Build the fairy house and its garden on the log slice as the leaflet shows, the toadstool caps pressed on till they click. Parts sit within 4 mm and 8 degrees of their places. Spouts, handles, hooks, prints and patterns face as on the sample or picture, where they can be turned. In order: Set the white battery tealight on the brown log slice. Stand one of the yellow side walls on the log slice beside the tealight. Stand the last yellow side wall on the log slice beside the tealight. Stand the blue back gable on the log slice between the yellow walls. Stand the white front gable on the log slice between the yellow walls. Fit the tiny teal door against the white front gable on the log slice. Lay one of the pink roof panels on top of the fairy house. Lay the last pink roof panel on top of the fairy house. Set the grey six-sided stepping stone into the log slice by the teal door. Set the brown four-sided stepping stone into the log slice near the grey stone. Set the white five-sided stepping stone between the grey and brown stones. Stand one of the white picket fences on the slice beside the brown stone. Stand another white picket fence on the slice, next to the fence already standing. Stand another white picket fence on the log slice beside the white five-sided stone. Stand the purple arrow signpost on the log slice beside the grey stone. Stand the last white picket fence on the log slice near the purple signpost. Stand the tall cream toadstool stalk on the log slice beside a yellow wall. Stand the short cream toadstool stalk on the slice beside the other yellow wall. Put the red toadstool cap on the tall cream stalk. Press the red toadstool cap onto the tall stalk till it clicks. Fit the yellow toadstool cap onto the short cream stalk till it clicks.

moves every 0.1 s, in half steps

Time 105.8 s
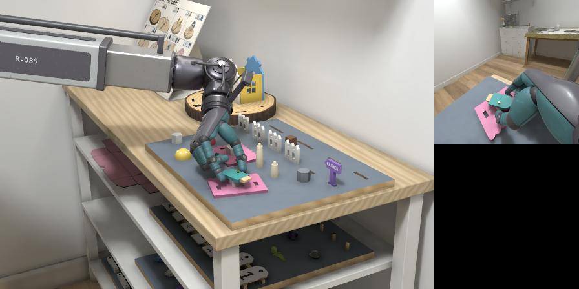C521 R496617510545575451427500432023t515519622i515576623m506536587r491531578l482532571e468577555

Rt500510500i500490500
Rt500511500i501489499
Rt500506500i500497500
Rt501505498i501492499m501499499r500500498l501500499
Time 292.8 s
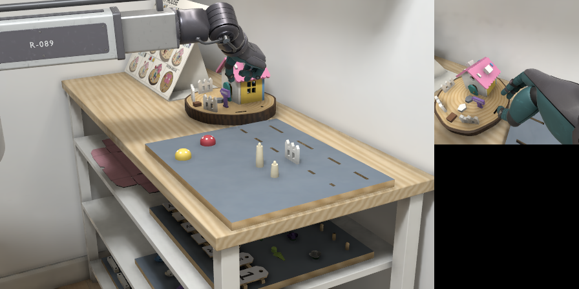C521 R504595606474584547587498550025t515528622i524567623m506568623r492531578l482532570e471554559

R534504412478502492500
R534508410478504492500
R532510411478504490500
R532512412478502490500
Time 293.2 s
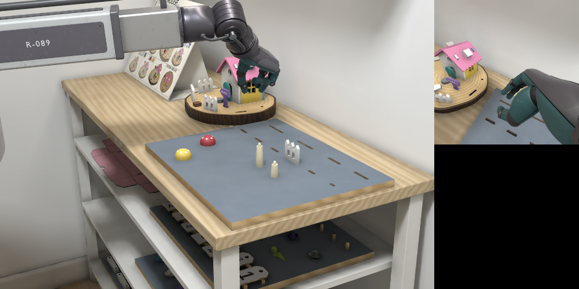C521 R513596584482593532588500548026t515528622i524568623m506568623r492531578l482532570e474551548

R534514412478502490500
R534516412478504490500
R533518414478504490500
R533520414480504490500
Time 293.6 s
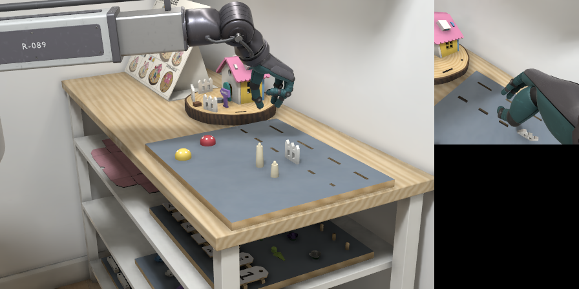C521 R520600564490598517589501546026t515528622i524568623m506568623r492531578l482532570e477552538

R532522412479504488500
R533526414480502490500
R532530421480502492500
R523536439487502494500
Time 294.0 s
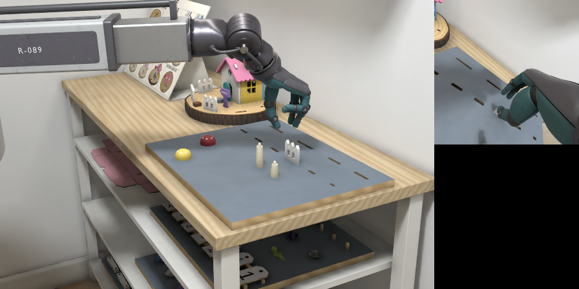C521 R527605546497600505590501544026t515528622i524568623m506568623r492531578l482532570e480555528

R515538463493502497500
R507532482
R503520495
R500510502
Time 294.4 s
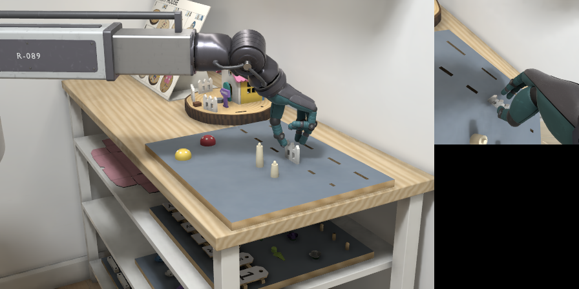C521 R529612539499600500590501543026t515528622i524568623m506568623r492531578l482532570e481560525

R500504502
hold
hold
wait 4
R500512502t500501501i500498500m500498500
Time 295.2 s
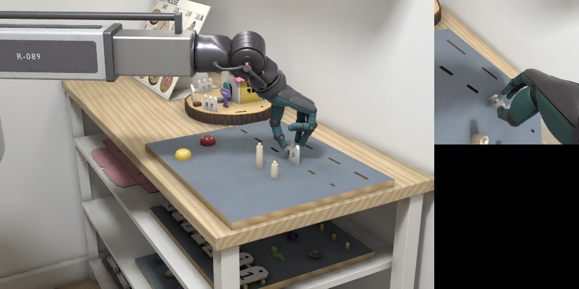C521 R529613539499600500590501543026t515528622i524568623m506568623r492531578l482532570e481561525

R500524502500500498500t500504501i500494500m500495500
R502524502m500495500
R502518502t500506500i500494499m500495500
R500512502t500506499i500495499m500495500
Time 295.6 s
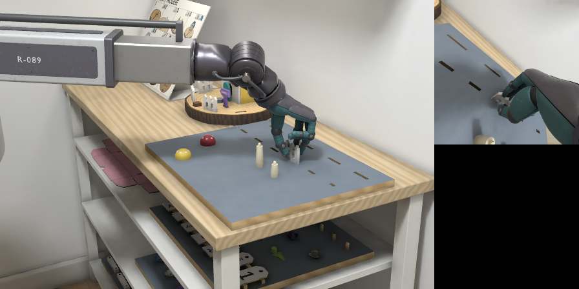C521 R529617539500600500590500543016t515532622i524562623m506563623r492531578l482532570e481565525

R500508500t500505499m500495500
R502504500t500504500i500499500m500495500
Rt500503500m500495500
Rt500504500i500499500m500495500
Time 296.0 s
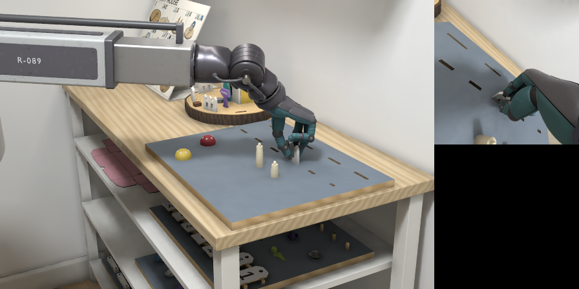C521 R529619539500600500590500543005t515538622i524559622m506556623r492531578l482532570e481566525

Rt500504500i500496499m500495500
Rt500499500i500495499m500499500
Rt500499500i500496499m500500499
Rt500503499i499500500m500497499
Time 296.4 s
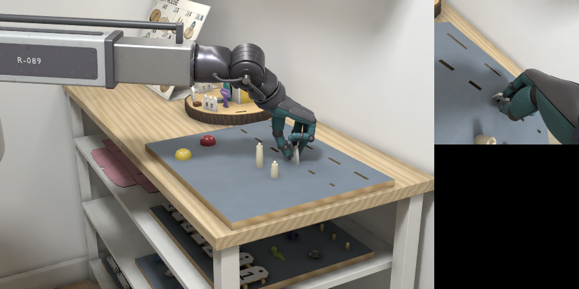C521 R529618539500600500590500543003t515537623i524555621m506555623r492531578l482532570e481566525

Rt501511496i499499500m499494498r500500498l501500499
Rt502518493i499496499m499491496r500499496l501499496
Rt502520491i498492497m499489494l502499496
Rt502518492r500499496l502499496
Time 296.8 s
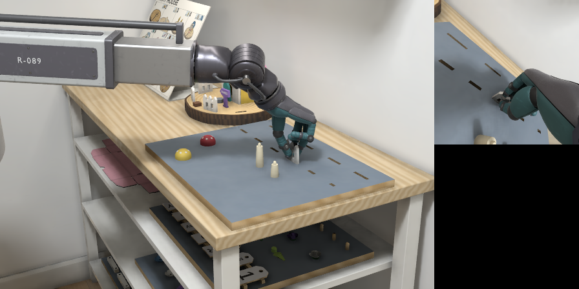C521 R529619539500600500590500543000t515540622i523555621m506553623r492530575l483531566e481566525

Rt501512495i499495498m499492496r500499496l502500496
R500492502r500499496l501499496
R500474502r500499496l501499496
R495464517500506500500t501513495i499495499r500499496l500499496
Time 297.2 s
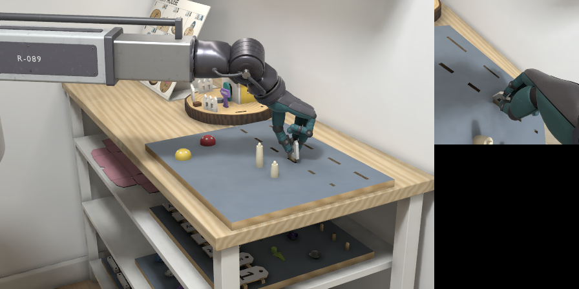C521 R529615540500600500590500543000t515540622i524556621m506553623r492529570l484530561e481564525

R488466543502518502500m500493497r500499496
R482472558502528502500r500499496
R482482558500534500500t501514494i499493498m500492496r500500496l500501499
R486486554502536500500t502516493m500491496
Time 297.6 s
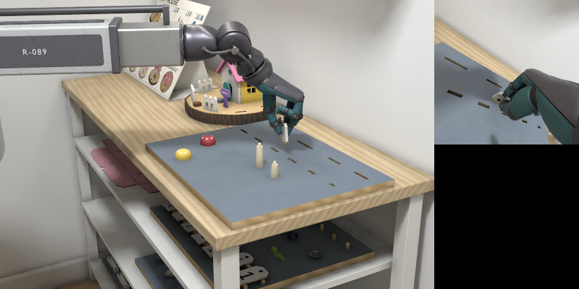C521 R525609551500600501598500522000t515539622i524555621m506553623r492528567l483530558e475559538

R487488551502536502500t502518492i498493497m499490495r500500497l500501499
R485490550502536502500i498493498r500500497
R485492552502538502500
R485494552500538502500l501500500
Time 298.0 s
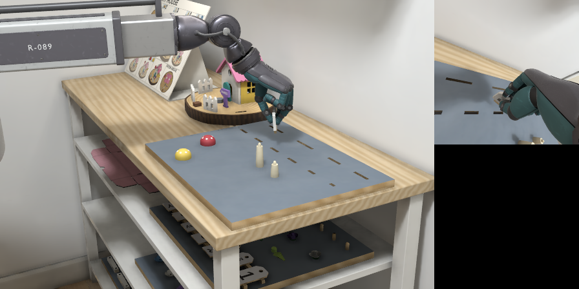C521 R522607563499600502600501493000t515540622i523555621m505553623r492528564l483531557e470556553

R485494552500536502500
R485494552502536502500
R485494552503538504500
R485494552501538504500
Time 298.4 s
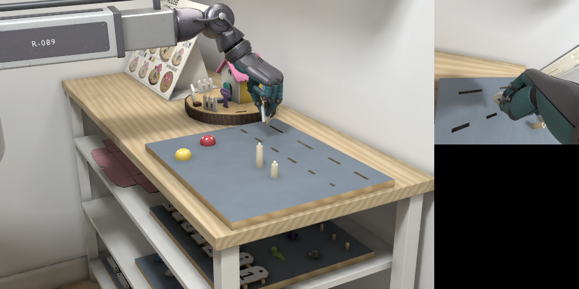C521 R518606574498600503594503465000t515540622i523555621m505553623r492528564l483531556e468555569

R485494552500536502500
R487496551502536502500
R487496551503538504500
R485498552501536504500
